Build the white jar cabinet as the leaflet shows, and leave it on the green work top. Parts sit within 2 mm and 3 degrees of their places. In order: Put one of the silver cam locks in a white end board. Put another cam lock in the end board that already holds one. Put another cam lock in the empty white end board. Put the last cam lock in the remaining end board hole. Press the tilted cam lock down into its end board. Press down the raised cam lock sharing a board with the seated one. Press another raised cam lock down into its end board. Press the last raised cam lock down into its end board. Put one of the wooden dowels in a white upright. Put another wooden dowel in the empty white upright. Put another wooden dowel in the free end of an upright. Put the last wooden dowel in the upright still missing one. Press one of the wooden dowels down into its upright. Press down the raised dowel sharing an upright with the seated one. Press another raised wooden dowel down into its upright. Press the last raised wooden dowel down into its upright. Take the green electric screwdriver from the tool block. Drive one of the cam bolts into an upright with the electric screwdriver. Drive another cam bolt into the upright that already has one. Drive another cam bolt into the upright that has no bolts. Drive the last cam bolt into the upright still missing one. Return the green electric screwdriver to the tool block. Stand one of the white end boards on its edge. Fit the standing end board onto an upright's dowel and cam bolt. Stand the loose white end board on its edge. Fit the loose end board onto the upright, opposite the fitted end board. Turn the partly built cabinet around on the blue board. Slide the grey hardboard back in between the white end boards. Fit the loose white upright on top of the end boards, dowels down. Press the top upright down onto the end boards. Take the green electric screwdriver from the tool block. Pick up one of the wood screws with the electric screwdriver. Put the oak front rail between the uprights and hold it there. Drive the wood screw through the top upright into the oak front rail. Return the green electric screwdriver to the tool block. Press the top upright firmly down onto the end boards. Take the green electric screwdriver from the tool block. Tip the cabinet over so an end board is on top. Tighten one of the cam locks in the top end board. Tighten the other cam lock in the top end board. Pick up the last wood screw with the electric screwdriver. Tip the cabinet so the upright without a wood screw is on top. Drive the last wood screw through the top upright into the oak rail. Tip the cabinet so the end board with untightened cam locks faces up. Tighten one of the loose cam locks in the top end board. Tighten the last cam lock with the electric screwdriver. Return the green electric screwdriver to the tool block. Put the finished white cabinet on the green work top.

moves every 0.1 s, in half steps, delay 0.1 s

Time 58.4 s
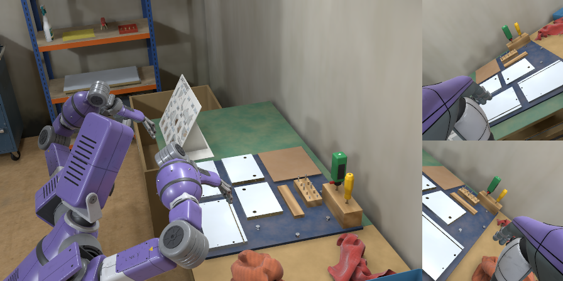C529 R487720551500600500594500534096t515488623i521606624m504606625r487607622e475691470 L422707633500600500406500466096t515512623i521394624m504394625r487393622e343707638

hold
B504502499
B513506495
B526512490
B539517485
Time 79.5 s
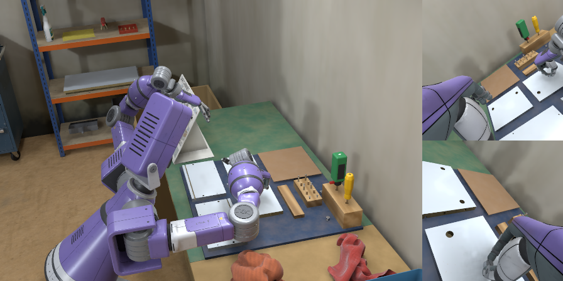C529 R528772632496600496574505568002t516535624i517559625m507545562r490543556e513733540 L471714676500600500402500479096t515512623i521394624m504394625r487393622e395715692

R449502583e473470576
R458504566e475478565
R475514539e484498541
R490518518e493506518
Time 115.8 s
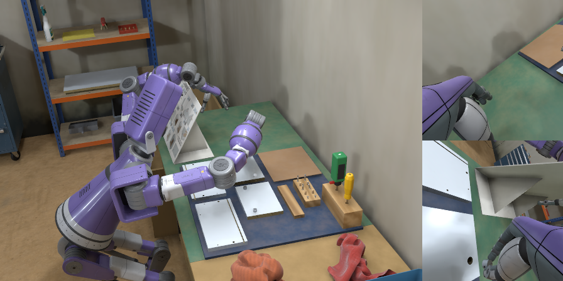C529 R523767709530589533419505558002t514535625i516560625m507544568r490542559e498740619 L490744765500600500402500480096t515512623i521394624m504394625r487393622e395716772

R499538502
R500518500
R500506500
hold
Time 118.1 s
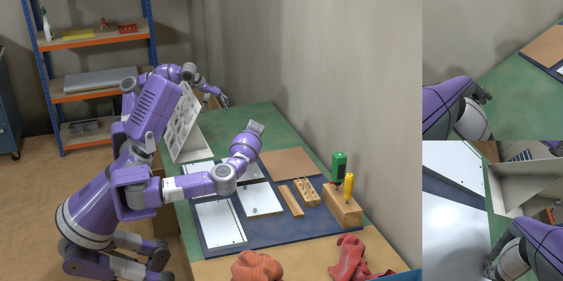C529 R521777710529589535417506555002t514535625i516559625m507544568r490542559e498747619 L490744765500600500402500480096t515512623i521394624m504394625r487393622e395716772

Rt501508497i501494498m500500499
Rt501509497i501493498m500500498r500500499
Rt501510497i501492498m500500497r500500498
hold
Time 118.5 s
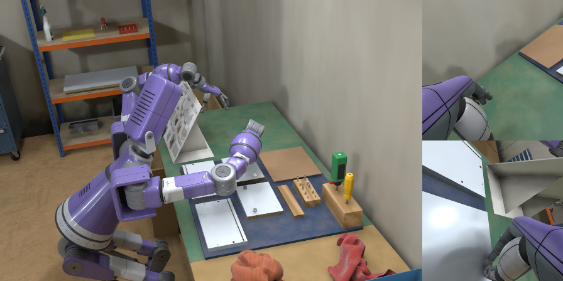C529 R521777710529589535417506555002t514535624i516559625m507544567r490542559e498747619 L490744765500600500402500480096t515512623i521394624m504394625r487393622e395716772

Rt501507498i501494498
Rt500502499i500498499m500500501r500500501
Rt500499500i500501500
Rt500499500i500502500
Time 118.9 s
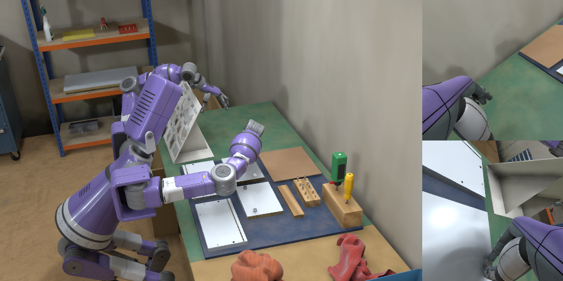C529 R521777710529589535417506555002t514534624i516559625m507544565r490542558e498747619 L490744765500600500402500480096t515512623i521394624m504394625r487393622e395716772

Rt501499500i500503500
Rt501498500i500503500
Rt500497500i499505500
hold
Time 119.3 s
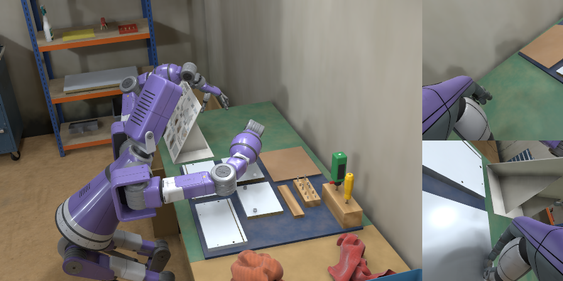C529 R521777710529589535417506555005t514532624i516560625m507544566r490542559e498747619 L490744765500600500402500480096t515512623i521394624m504394625r487393622e395716772

Ri500505501
Ri500505501
R500502500
R501494498i499504501
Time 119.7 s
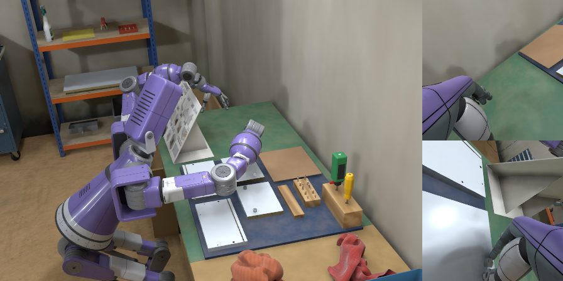C529 R521777710529589535417506555009t514530624i516563625m507544566r490542559e498747619 L490744764500600500402500480096t515512623i521394624m504394625r487393622e395716772

R500482500e499482502
R500474500i499500500m500500502r500500501
R500476500t501499500i500498500m500499505r500499504
R500486500i500497500r500499505
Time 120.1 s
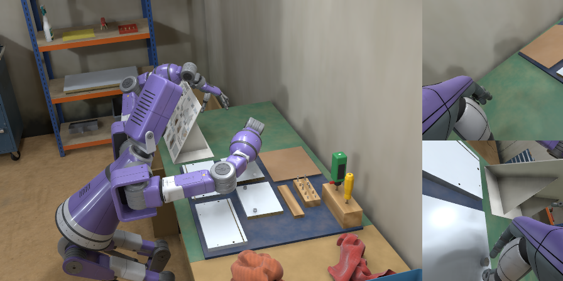C529 R521774710529589535417506555011t514530624i515567626m507544566r490542559e498744619 L490744765500600500402500480096t515512623i521394624m504394625r487393622e395716772

Rm499500505r500499505
Rm499500502
R500500500m499500502r500499502
Ri500501500m500500502
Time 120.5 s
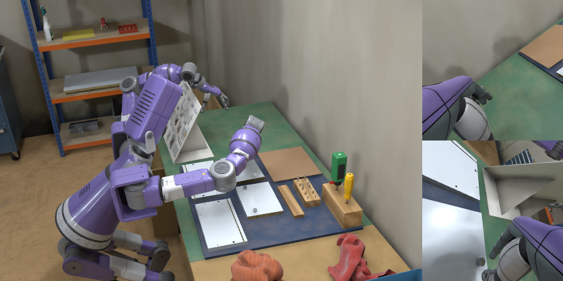C529 R521772710529589535417506555010t515529624i515564626m506543572r490541565e498743619 L490744765500600500402500480096t515512623i521394624m504394625r487393622e395716772

Rt515506500i500513501m500498506r500499502
Rt539523492i500538497m499512534r500499516
Rt549541477i503559485m497556552r497525547
Rt537555461i510562474m497601529r493576548
Rt505556455i510542475m500598495r493598520
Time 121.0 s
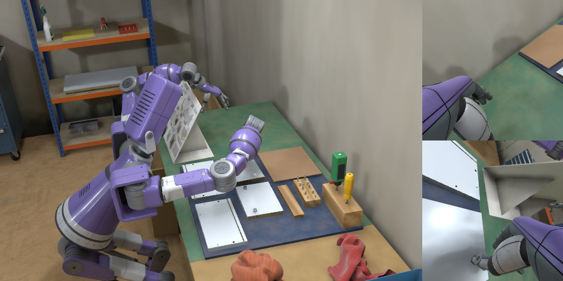C529 R521772710529589535417506555014t551548618i515600624m505554608r490540585e498743619 L490744765500600500402500480096t515512623i521394624m504394625r487393622e395716772

Rt492537469i508518486m501560476r495583485
Rt493516486m501512492r499531485
Rt498501500i498492508m500492506r500507494
Rt498485510i492463524m499452521r501476514
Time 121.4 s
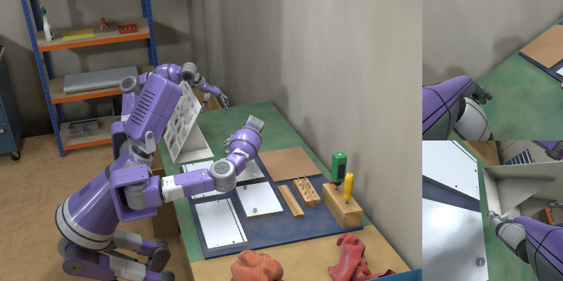C529 R521772710529589535417506555029t560601575i526640601m504650605r482640603e498743619 L490744765500600500402500480096t515512623i521394624m504394625r487393622e395716772

Rt487471514i491430527m500412500r504433512
Rt475459508i495421515m502411467r507407479
Rt468458496i499446503m503442452r506427453
Rt475469494m502481466r504467454
